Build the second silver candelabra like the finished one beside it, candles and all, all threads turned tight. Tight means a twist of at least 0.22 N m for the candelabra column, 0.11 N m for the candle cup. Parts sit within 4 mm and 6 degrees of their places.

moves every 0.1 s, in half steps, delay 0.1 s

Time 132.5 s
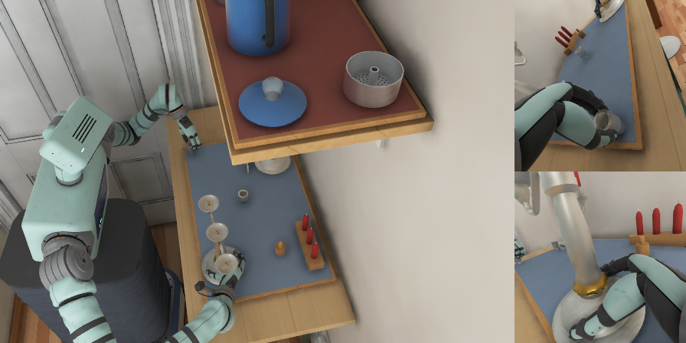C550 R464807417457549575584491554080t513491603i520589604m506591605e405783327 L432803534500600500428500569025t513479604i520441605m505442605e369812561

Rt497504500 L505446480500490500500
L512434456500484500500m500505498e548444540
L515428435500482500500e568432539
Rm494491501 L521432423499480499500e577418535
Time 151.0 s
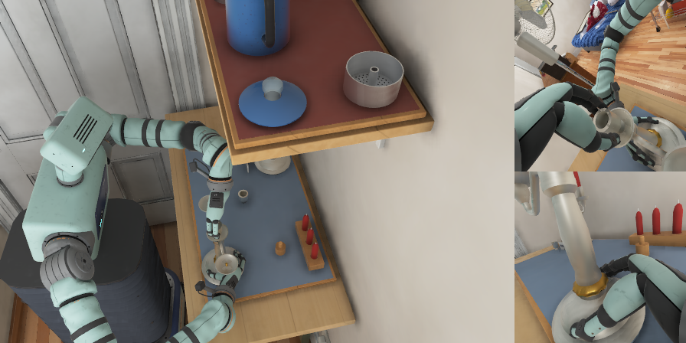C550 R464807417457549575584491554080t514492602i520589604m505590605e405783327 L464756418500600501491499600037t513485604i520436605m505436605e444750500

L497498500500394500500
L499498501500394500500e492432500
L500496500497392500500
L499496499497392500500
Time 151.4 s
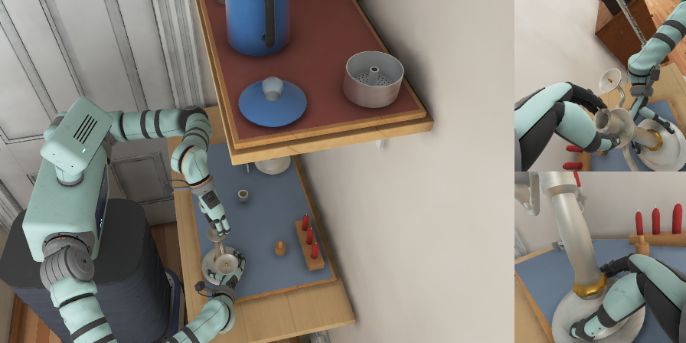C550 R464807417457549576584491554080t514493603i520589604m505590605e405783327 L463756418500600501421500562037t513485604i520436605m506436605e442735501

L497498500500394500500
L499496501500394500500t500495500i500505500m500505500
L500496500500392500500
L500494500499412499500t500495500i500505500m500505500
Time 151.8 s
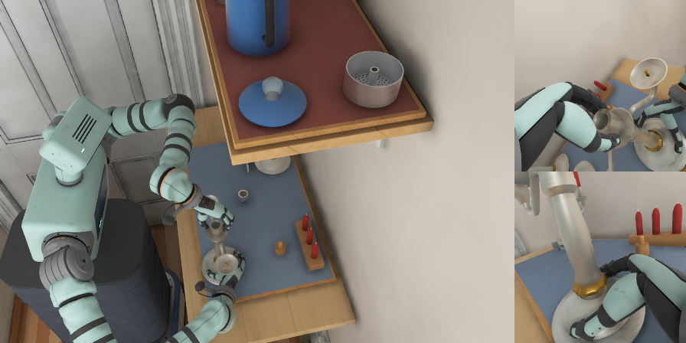C550 R464807417457549576584491554080t514493603i520589604m505590605e405783327 L463757418500600500401500484033t513484604i520438605m505438605e431714486

L499494501499456499500t500496500i500505500m500505500e475484460
Lt500499500i500501500m500501500
L500498503500500500500t500495499i500502499m500502499
Lt501491498i499503499m500503498
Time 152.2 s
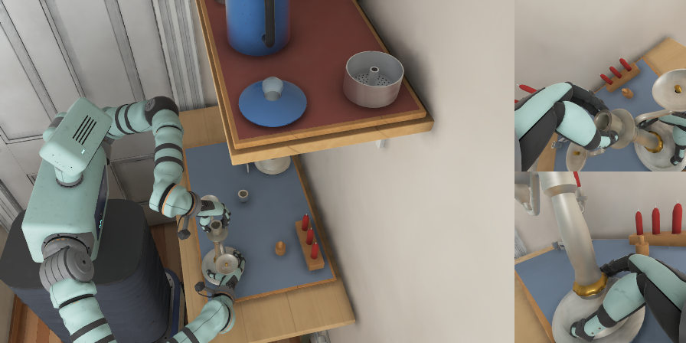C550 R464807417457549576584491554080t514493603i520589604m506590605e406783327 L464756418500600500410500456028t513482605i520442606m506441606e428712481

Rm494488501 L499498501500504500500t501489498i499504499m500504498
L499500501500538500500t501489498i499505499m500505499
L499500501500580500500t500491498i500504499m500504499
L500498503499602501500t500493498e566586582
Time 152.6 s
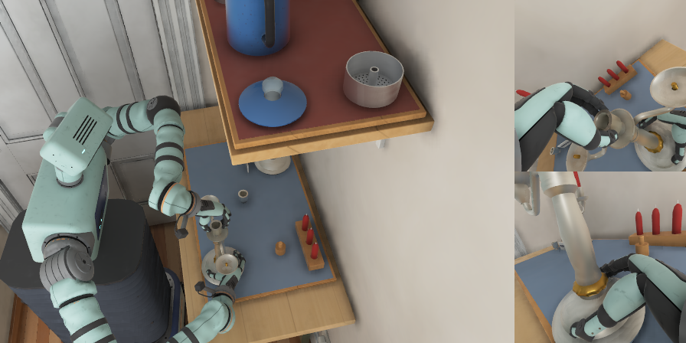C550 R464807417457549576584491554080t514493603i520589604m505590605e406783327 L463756417500600500403500475025t513480604i520442605m506442605e433717489

L500500503499608501500t500492498
L500500503500610500500t500491498i499505499m500505499
L499498501500608500500t500490498i499505499
L500498503499608501500
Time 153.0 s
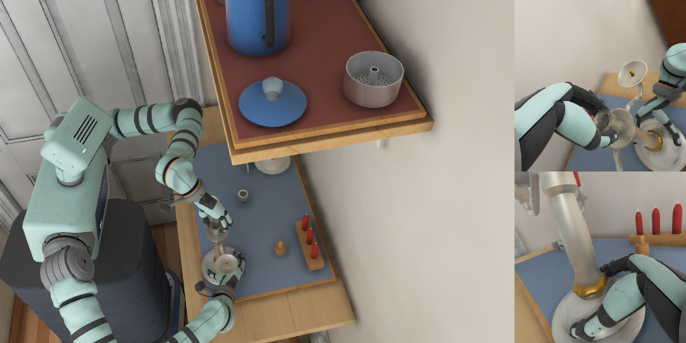C550 R464807417457549576584491554080t514492602i520589604m505589605e405783327 L463756418500600501416500554025t513480604i520442605m506442605e443738502

L500498503499608501500e510584501
L500498503499608499500
L500500503500608500500
L500500503500606500500
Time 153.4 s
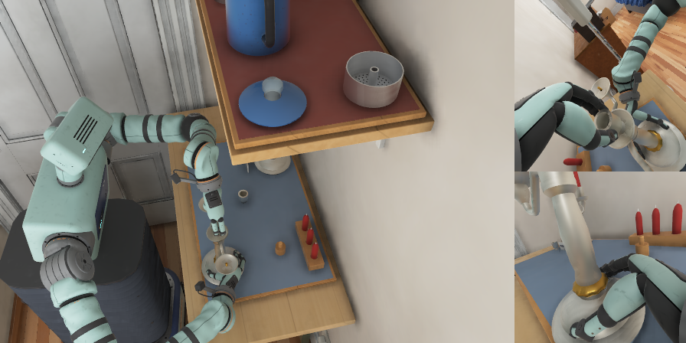C550 R464807417457549576584491554080t514492602i520589604m505590605e405783327 L464756418500600500482500598025t513479604i520441605m506442605e444751499

L501498501500608500500t500493498
L501498501500608500500t500497500i500502500m500502500
L499498501499604499500t500501500i500499500m500499500
L499498501499568499500t500501500i500499500m500499500
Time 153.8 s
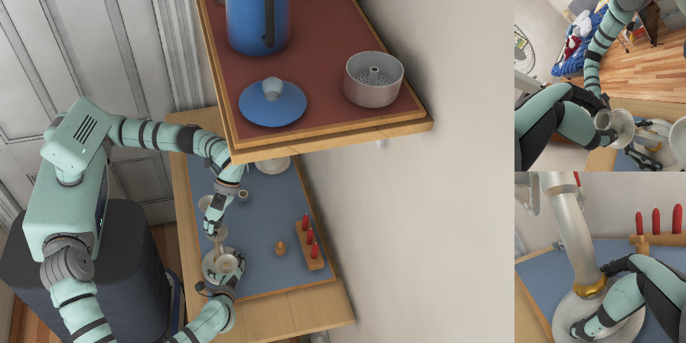C550 R464807417457549576584491554080t514492603i520589604m505590605e406783327 L464756418499600500561500579026t513480604i520441605m506441606e440743482

L500500503501520499500t500502500i500498500m500498500
L499498504503466500500t500502500i500498500m500497500
L499498504501422499500t500504500i500496500m500495500e527556567
L499498504499400499500t500504500i500497500
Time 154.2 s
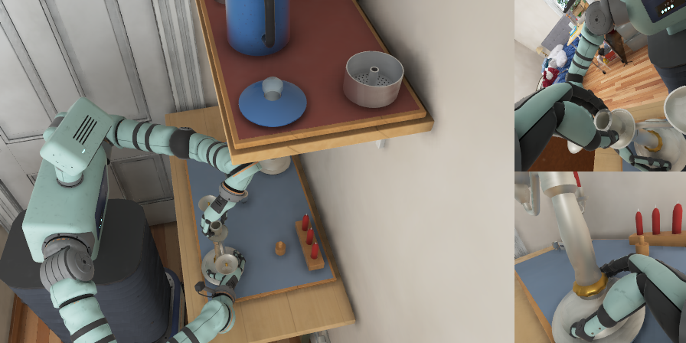C550 R464807417457549576584491554080t514493603i520589604m505590605e406783327 L464756417500600501561499579031t513482604i520438605m506439606e442747487

L499496504497394500500
L499498501499396501500
L497498500499396501500e505490547
L497498500500396500500
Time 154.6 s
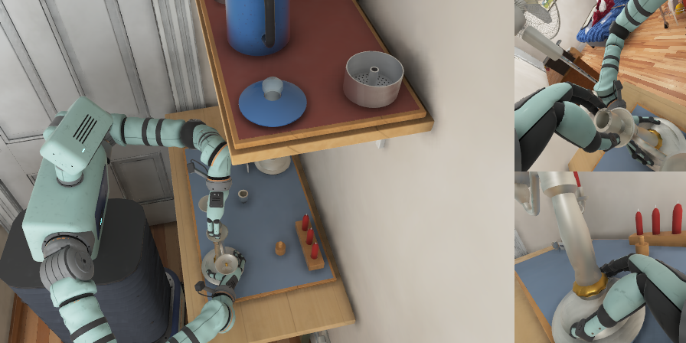C550 R464807417457549576584491554080t514492602i520589604m505589605e405783327 L464756418500600501485499599037t513485604i520436605m506435606e444750501

L499498501500396500500
Rm495488502 L497498500499394501500e490428496
L497498500499394501500
L500496500500394500500
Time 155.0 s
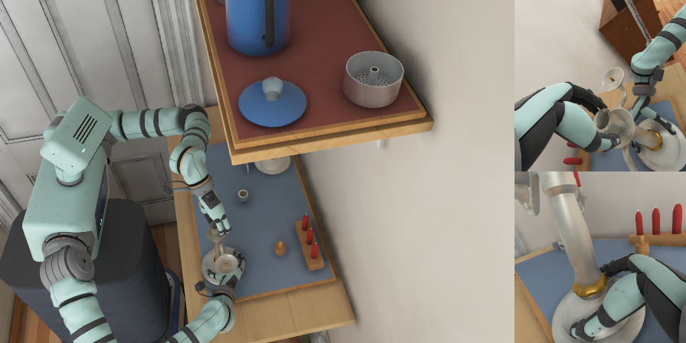C550 R464807417457549576584491554080t514492602i520589604m505589605e405783327 L463757418500600501418499558037t513485604i520436605m506435606e442733501

L500496500499394499500t500498500i500502500m500502500
L499496501499394499500t500495500i500505500m500506500
Rm494488501 L499496501500398500500i500505500
L499496501500432500500t499496500i500505500m500506500
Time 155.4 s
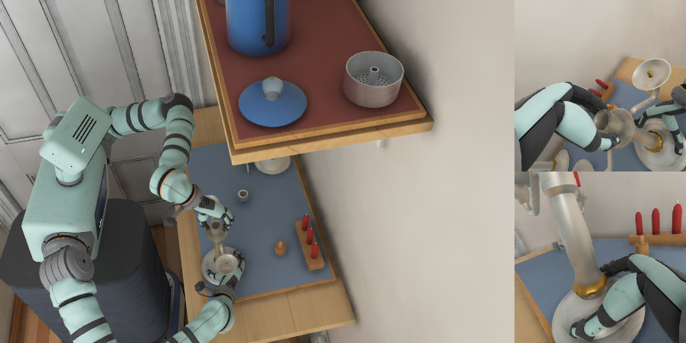C550 R464807417457549576584491554080t514493603i520589604m505590605e405783327 L464757418500600500402500481031t513483604i520439605m506439606e431713485

L499496501499478499500t499500500i500501500m500501499e490494479
L500498503500532500500t500496500i500501500m500502499
L500500503500578500500t501492498i499503499m499504498
L500498503500600500500t501489498i499504499m499505499e561586578
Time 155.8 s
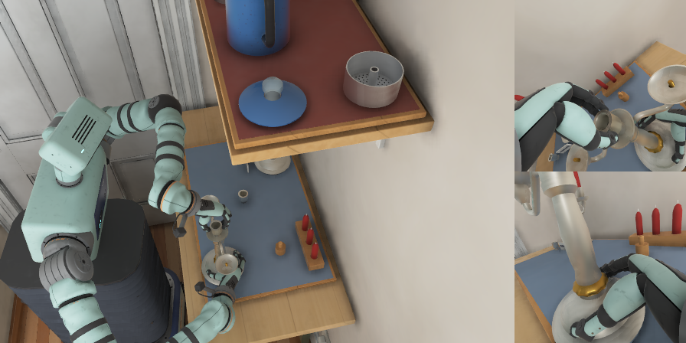C550 R464807417457549576584491554080t514493603i520589604m505590605e406783327 L463756417500600501402500480027t512481605i520441605m506441605e434717490

L500498503499604501500t501491498i499505499
L500498503499604501500t500491498i500506499m500506499
L500496503499606499500
L499498501500606500500t499490498e517596519
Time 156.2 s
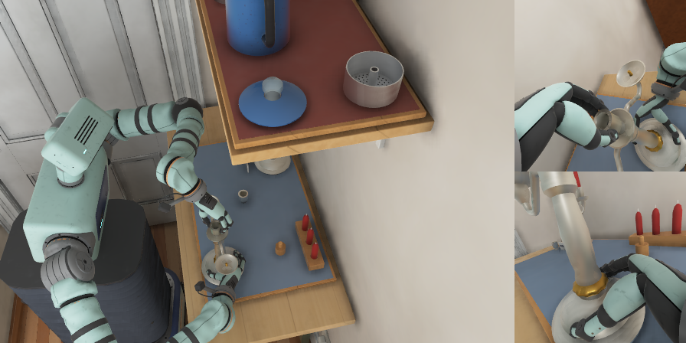C550 R464807417457549576584491554080t514492603i520589604m505589605e406783326 L464756418500600501417500556025t514479604i520442605m505443605e443738502

Rm495489501 L499498501499606501500
L500498503499606501500
L500498503500606500500
L500498503500606500500
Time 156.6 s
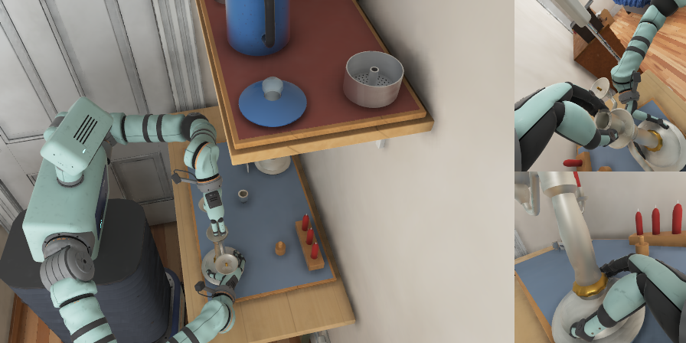C550 R464807417457549576584491554080t514493603i520589604m505590605e405783327 L464756418500600500483500599024t514479604i521442605m505443606e444751499

L500498503500606500500t499492498m500505498e488492431
L500498503500606500500t500497499i499502499m500502499
L499498501500602500500t500501500i500499500m500501500
L499498501500566500500t500502500m500499500
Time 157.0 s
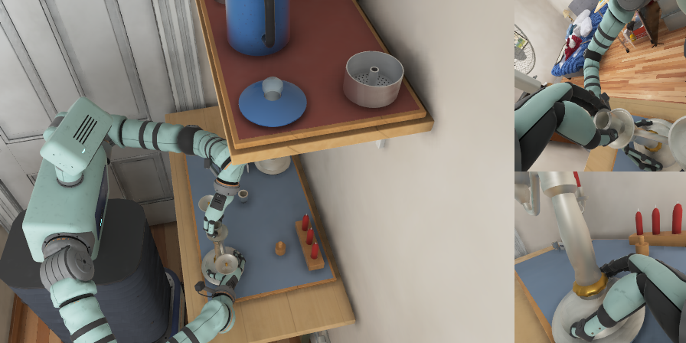C550 R464807417457549576584491554080t514493603i520589604m505590605e405783327 L464757418499600500560500580025t514479604i520441605m505442606e440744482

Lt500502500i500498500m500498500
Rt494503500 L499498504501468499500t500502500i500498500m500497500
L499498504501422499500t500504500i500496500m500495500
L499498504500400500500t499504500i500496500m500495500
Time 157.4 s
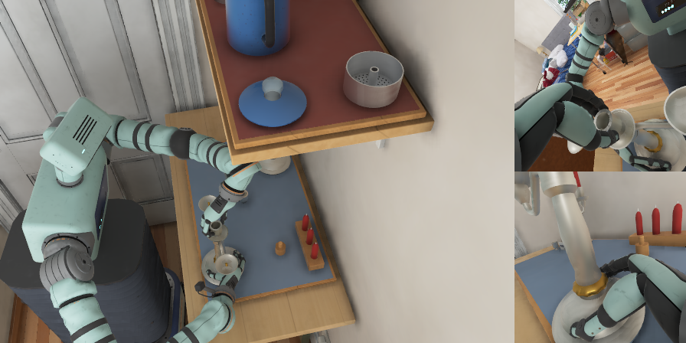C550 R464807417457549576584491554080t514493603i520589604m505590605e406783327 L464756418500600501561500579030t514482604i521439605m505439606e442747487

L499498501499394499500t499504500e516534573
L499498501499394499500
L499496501497394500500
L497498500499394501500e501466531
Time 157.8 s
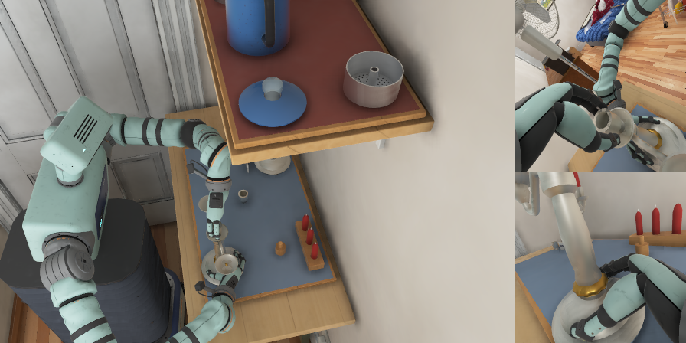C550 R464807417457549576584491554080t514492603i520589604m505589605e405783327 L464757418501600501485499599038t513486604i521435605m505435606e444748502

L497498500499396501500
L497496500499396501500
L499496501500396500500
L500498500500394500500e472412454
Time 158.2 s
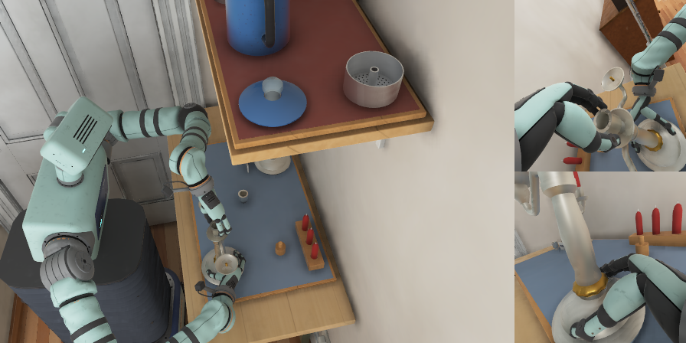C550 R464807417457549576584491554080t514492603i520589604m505590605e405783327 L463757418500600501418499558038t513486604i521435605m505435606e442732501

L499498499499394499500t500498500i499502500m500502500
L497498500499394499500t500494500i499505500m500506500
L499496501500396500500i500505500
L500494500499430499500i500505500m500506500
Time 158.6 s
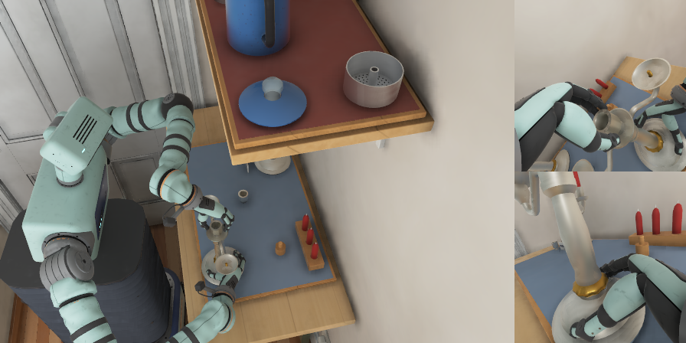C550 R464807417457549576584491554080t514493603i520589604m505590605e406783327 L464757418500600500402500481032t513483604i520438605m505438606e431713485

Rt495503500m495489502 L500494500499474499500t500499500i500505500m500505500
Lt500497500i500501500m500502499
Lt501493498i500502499m500502498
Lt501490498i500502499m500502498
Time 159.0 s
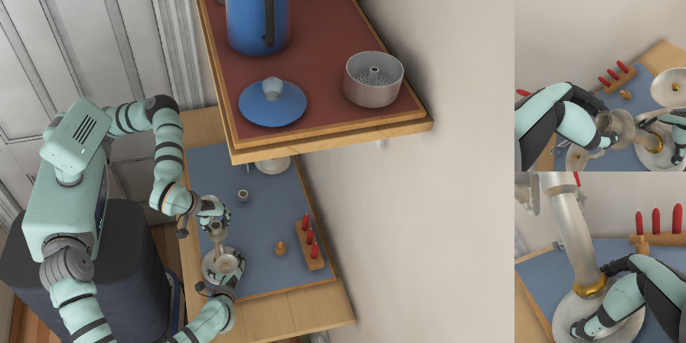C550 R464807417457549576584491554080t514493603i520589604m505590605e406783327 L464756417500600500408500460027t513482605i520442606m505442605e428711482

L499498501t501489498i499504499m500504499
Li499505499
L500498503500528500500
L499500501500572500500t501490498e550552561
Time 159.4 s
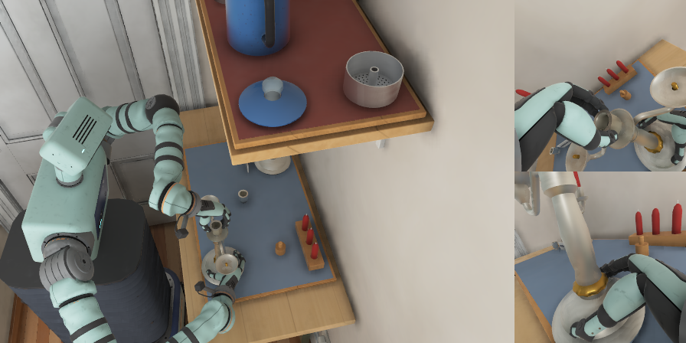C550 R464807416457549576584491554080t514493603i520589604m505590605e406783327 L464756417500600500407500463025t513480604i520442605m505443605e430713484

L500500503499598501500m500505499
L500498503499604501500t500490498
L500498503500606500500
Rm495489501 L499498501500606500500e532606542
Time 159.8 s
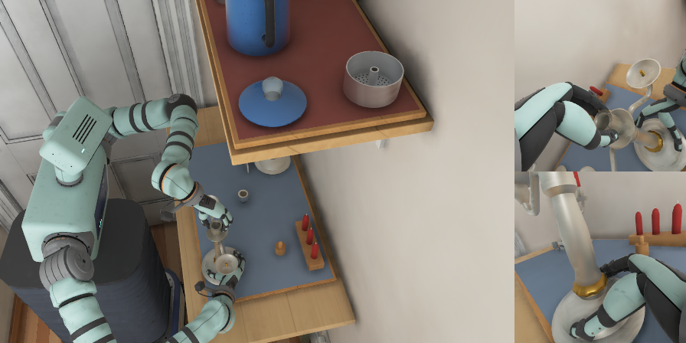C550 R464807417457549576584491553080t514493603i520589604m505590606e405783327 L463756417500600500406500535025t513480604i520442605m505443605e441731500

L500498503499606501500
L500498503499606501500
Rm494489501 L500498503500606500500
L500500503500606500500e499544466
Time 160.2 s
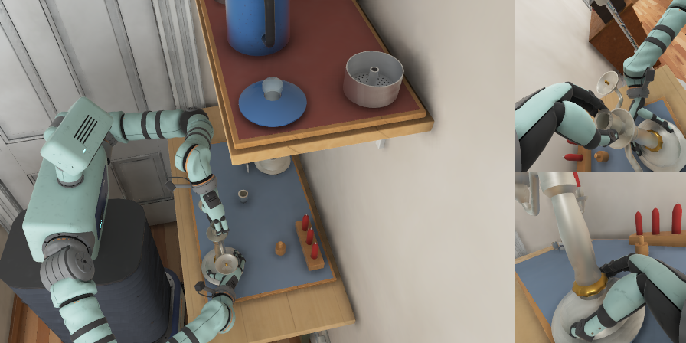C550 R464807417457549576584491554080t514493603i520589604m506590605e405783327 L464756418500600501461499592025t514479604i520441605m505443606e444748502

L500498503500606500500
L500498503500606500500t499491498
L500498503500606500500t499496499i500503499m500503499
L499498501500606500500t500501500i500501500m500501500
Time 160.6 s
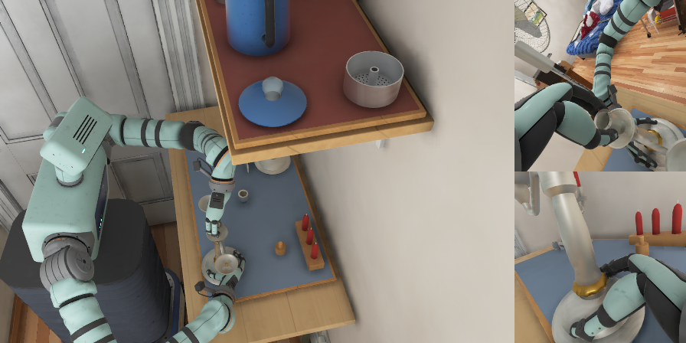C550 R464807417457549576584491554080t514493603i520589604m505590605e405783327 L464756418500600500540500592025t514479604i520441605m505442606e442748489

L499498501500578500500i500499500m500499500
Rm494489500 Lt500502500i500499500m500499500
L499498504501478499500t500502500i500498500m500498500
L499498504501432499500t500504500i500497500m500497500
